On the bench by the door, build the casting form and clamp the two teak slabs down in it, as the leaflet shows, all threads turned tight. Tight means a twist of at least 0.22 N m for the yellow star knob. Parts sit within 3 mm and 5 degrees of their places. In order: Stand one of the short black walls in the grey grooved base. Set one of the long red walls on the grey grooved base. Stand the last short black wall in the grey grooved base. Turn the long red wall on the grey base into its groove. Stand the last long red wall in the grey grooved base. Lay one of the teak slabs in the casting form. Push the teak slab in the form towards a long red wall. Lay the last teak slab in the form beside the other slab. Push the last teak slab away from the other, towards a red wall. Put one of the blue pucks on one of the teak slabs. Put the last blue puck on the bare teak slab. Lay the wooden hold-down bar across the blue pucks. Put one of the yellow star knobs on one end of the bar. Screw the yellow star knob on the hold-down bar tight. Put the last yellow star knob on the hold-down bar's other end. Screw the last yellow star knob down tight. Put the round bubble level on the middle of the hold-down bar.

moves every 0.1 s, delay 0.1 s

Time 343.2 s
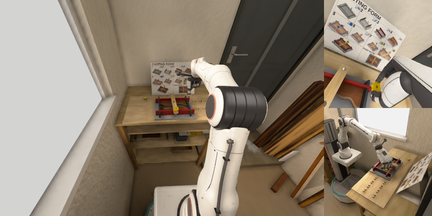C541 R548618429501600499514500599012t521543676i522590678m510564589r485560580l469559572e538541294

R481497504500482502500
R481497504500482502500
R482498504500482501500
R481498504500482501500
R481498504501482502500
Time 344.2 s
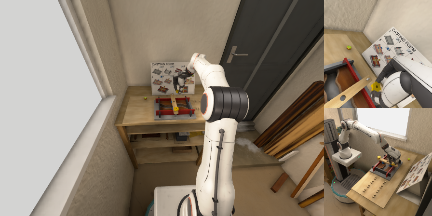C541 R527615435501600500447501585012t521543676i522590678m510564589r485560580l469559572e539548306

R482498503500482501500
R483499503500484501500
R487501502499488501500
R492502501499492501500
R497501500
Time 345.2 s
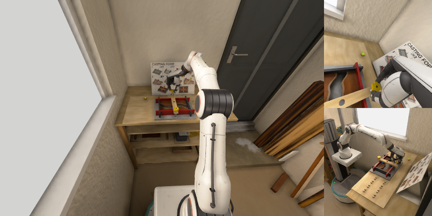C541 R519616436500600499426500567012t521543676i522590678m510564589r485560580l469559572e539555315

R501508499
R500507498
R500506498
R501505499501500500500
hold
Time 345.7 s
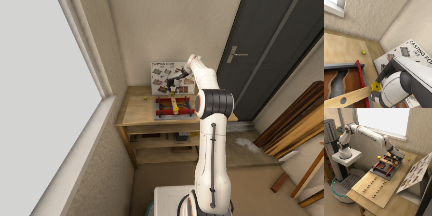C541 R519621436500600500426500567012t521543676i522589678m510564589r485560580l469559572e539555315

R500500499
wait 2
Rt501507498i501494498
Rt500499500i500499500
Ri500501500
Rt500499500i500502500
Rt500498500i500502500
Rt500498500i500503500
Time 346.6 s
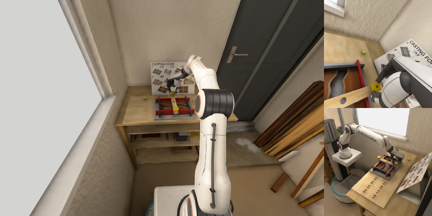C541 R519621436500600500426500567015t521541676i522592678m510564589r485560580l469559572e539555315

Rt500496500i500503500
Rm500500503r500499502l500499502
Ri500502500m499499508r500498506l501496504
Rm499499508r500499505l501497507
R499499492i500501500m499500507r500498509l501499504
R498497482m500502505l501500503
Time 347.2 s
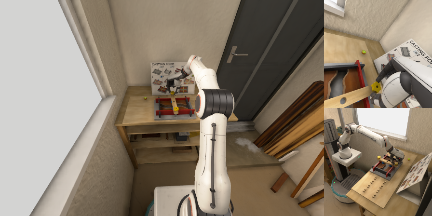C541 R519621436500600500426500567021t521537676i522596678m509562597r486559586l469556578e539554313

R504496488500501500500m500502505r500499507l501500502
R518497510m500500503r500500503l500500502
R518500526499500500500m500500502r500500502l500500502
R502500526i499494499m500499502l500500502
R482500508l501500502
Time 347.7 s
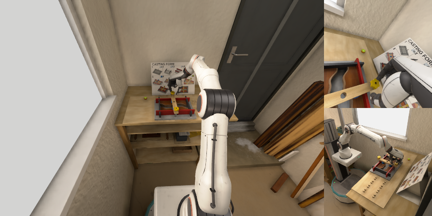C541 R522621440500600499426501568022t521537676i522597678m509563602r486557593l469556582e540560319

R472499485i500499500m500499502l501500502
R480498472m500499502l501500502
R499498472t505504500
R519499490t503503500
R529499514t501500500
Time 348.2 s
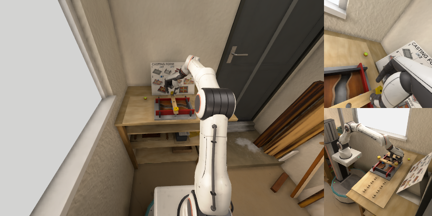C541 R517620432501600500426500568021t521536676i522597678m509561605r486557593l470556584e538551310

R520501526
R501501525
R482500508
R472499485
R481498472
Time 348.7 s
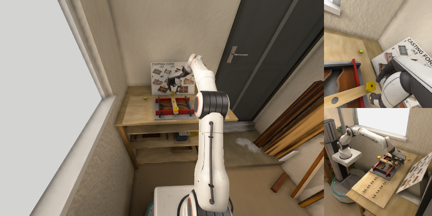C541 R518621439500600499426501568024t519534676i522597678m509562605r486557594l470556584e538557316

R499498473t504505500
R519499490
R529499513t500501500
R520500526
R502501526
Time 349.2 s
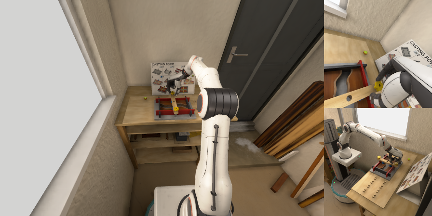C541 R522620436500600500426500568023t522537677i522600678m509562605r486557594l470556584e540557317

R482500508
R472498485
R481497472
R499498472t505505500
R519499490
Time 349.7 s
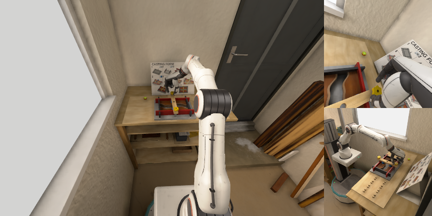C541 R516620432500600500426500568022t521536677i522597678m509562605r486557594l470556584e538551310

R529500514t500501500
R520501526t499500500i499500500
R501501525
R481499508i500498500
R472498485
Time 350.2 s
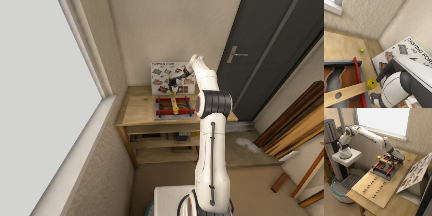C541 R521621441500600499426501568021t521537677i521598678m509562605r486557594l470556584e539560319

R481497472t501500500
R500498472t506505500
R519500489
R529500514t501501500
R519500527t499500500
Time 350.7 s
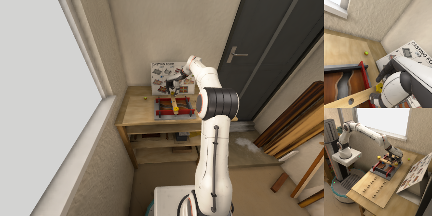C541 R521620435500600500426500568023t522537677i522600679m509562605r486557593l470556584e540554313

R501501525i499496499
R482499507
R472498485
R481498472
R500499473t505505499
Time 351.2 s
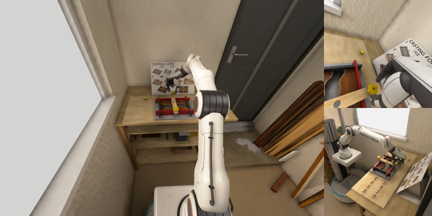C541 R515621436500600499426501568026t518532677i521597678m509562605r486557594l470556584e537554313

R519499490
R529499513
R520500526
R502501525t500499500
R481500508
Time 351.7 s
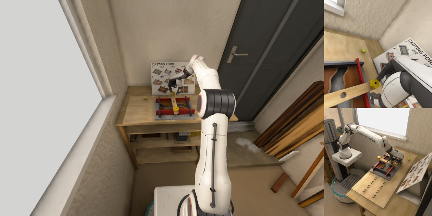C541 R522621440500600499426500568021t522537676i521597678m509562605r486557594l470556584e540560319

R471498485i500499500
R481498472
R500498473t504505500
R519499490t501503500
R529499513
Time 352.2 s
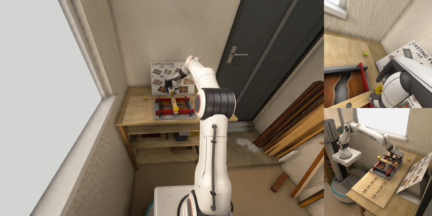C541 R518621432500600500426500568022t522536677i521597678m509562605r486557593l470556584e538551311

R520500526
R501501525
R481500508
R472499485
R483498478
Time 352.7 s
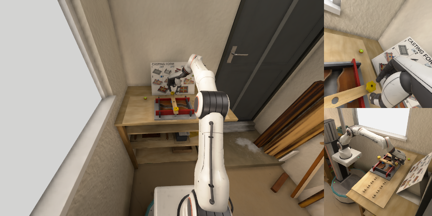C541 R518621439500600499426501568024t518533677i521597678m509562605r486557594l470556584e538557316

R503498490
R514500501t503504499
R510501502t501501500
R503499500
Rt499499500
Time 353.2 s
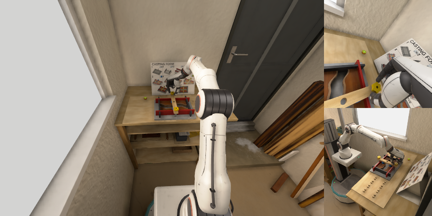C541 R519621436500600499426500568021t522537677i521597678m509562605r486557593l470556584e539555315

hold
hold
R499499487
R499499480
R511497497
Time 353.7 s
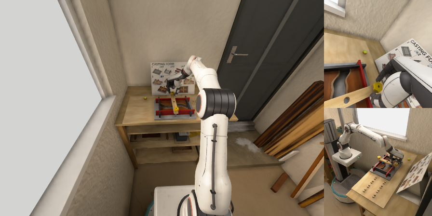C541 R518621432500600500426500568022t521536676i521598678m509562605r486557593l470556584e538552310

R521499520
R511500528
R491500519i500495499
R475499496i500498500
R474499477i500499500
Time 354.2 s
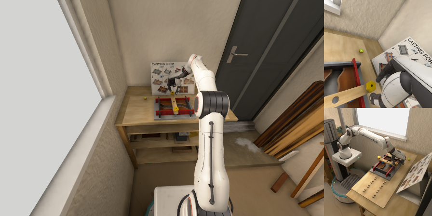C541 R518621439500600499426501568024t518534677i522597678m509562605r486557594l470556584e538558318

R490498471
R510499480t504505500
R526499502t501502500
R526500522
R512501528
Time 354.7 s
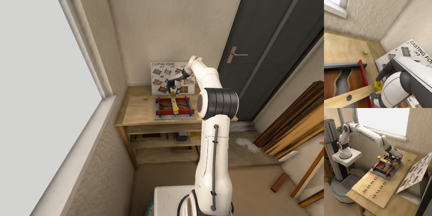C541 R522621436500600500426500568022t522537677i522600679m509562605r486557593l470556584e540555315

R491500518t500499500
R475498496
R474498477
R490498471t503503500
R510499479t503505500
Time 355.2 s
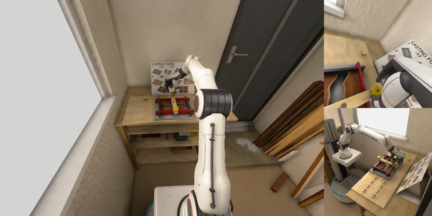C541 R515621433500600499426501568023t521535677i522597678m509562605r486557594l470556584e537552312

R526500502t501502500
R526500522
R512501528t499500500
R491500518
R475498496
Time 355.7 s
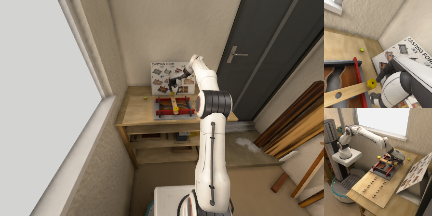C541 R521621440500600499426501568021t521537677i522597678m509562605r486557594l470556584e539560319

R474498477
R490498471t504503500
R510499479t505505499
R526500502t502501500
R527500522t500500499
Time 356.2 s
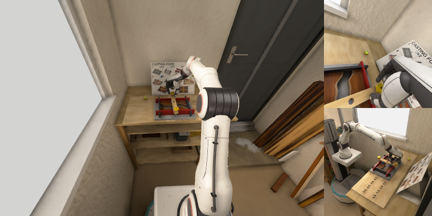C541 R521621434500600500426500568023t522537677i522601679m509562605r486557593l470556584e539552311

R512501528t499499500
R491501519
R475499496
R474498477
R490498471
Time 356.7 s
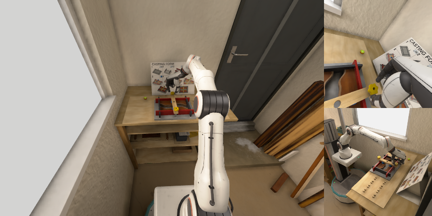C541 R516621436500600499426501568025t518532677i522597678m509562605r486557594l470556584e537555315

R510499479t504505500
R526499502t501502500
R527499522
R512500528
R491500518
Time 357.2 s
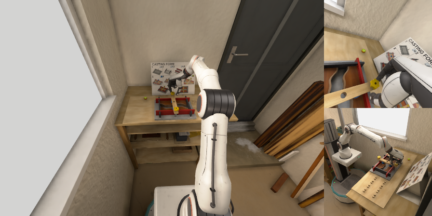C541 R522621440500600499426500568021t522537677i522597678m509562605r486557593l470556584e540558318

R475499496
R474499479
R492498483
R511499496t504505499
R515500503
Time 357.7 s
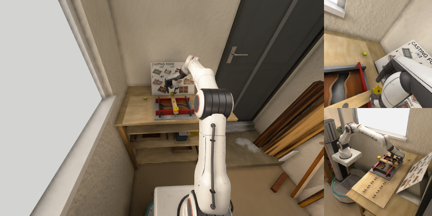C541 R518621436500600500426500568022t521536677i522597678m509562605r486557593l470556584e538555314

R506500501t500501500
Rt500499500
Rt499499500
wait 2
R500499499500501500500
R500499499500502500500
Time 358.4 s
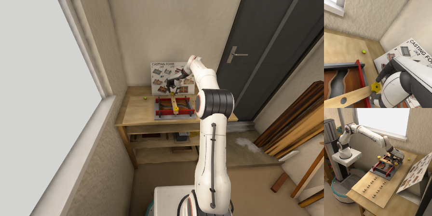C541 R519621436500600499427501568021t521536676i522597678m509562605r486557594l470556584e539555315

R500499499500503500500
Rt500502500i499497500
Rt500504500i500495500
R501500499t500504500i500495500
Rt500504500i500494500
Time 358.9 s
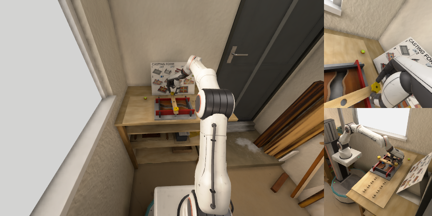C541 R519621436500600499429501570017t521539676i522594678m509562605r486557593l470556584e538554314

Rt500504500i500494500
Ri500497500
R500499499500502500500t500499500i500497499
R500499499500509500500t501508498i502488497m500500499r500500498l500500499
R500499498500515500500t501518495i503480494m500500495r500500496l501500496
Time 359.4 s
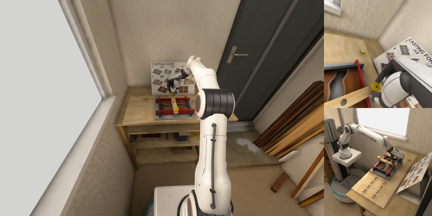C541 R519622436500600499433501574013t521541676i522589678m509562605r486557593l470556584e538553312

R501499498501518499500t503525492i504474491r500500496
R501499499501519499500m500500495r500500496l501501496
R501499499501519500500i504474491m500500496r500500496l501501496
R501498499500519500500m500500496r500501496
R500498498500519499500m500500496r500501496l500501497
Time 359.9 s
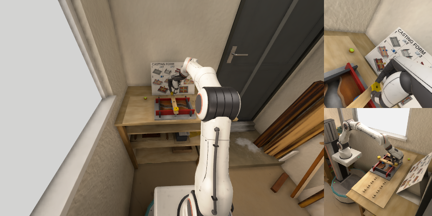C541 R519622436499600499459500591010t521543676i522589678m509562598r486557587l470557578e535547305

R500499498500519499500m500500496r500501496l500501497
R500498498501519499500m500500496r500501496l500501497
R500498499500519499500t504523493m500500496r500501497l500501497
R501498499500519499500m500501496r499501497
R501498499500519499500
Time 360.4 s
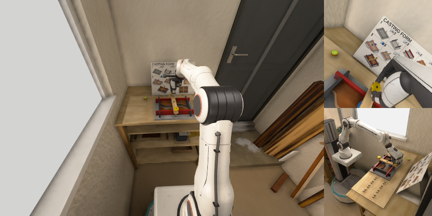C541 R519622436499600499494501600011t520543676i522588678m510562592r486558581l469558573e531545301

R501499498500519499500m500502498r499502499l500501499
R501499498500519499500
R501499498500520499500
R501499498499520499500t507524493r500502499
R501498498499519499500
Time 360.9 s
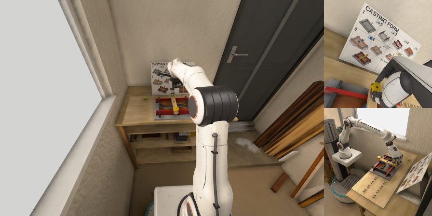C541 R519622436499600500530500595012t518544676i522589678m510564589r485560580l469560572e527545301

R501498498499519499500
R501499498499520499500
R501499498500519499500
R502499498500515500500t511524493
R501499499500499500500
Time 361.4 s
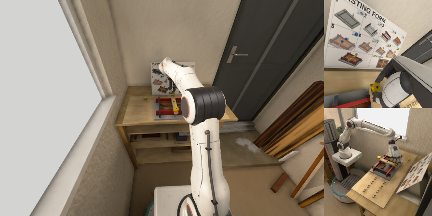C541 R519622437500600501560499580012t515543676i523588678m510564589r486561579l469560572e524548305

Rt514524493i503475492
hold
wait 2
R501498498t512523494i503479493
Rt506510498i501490497
R501497499t500499500i499500500
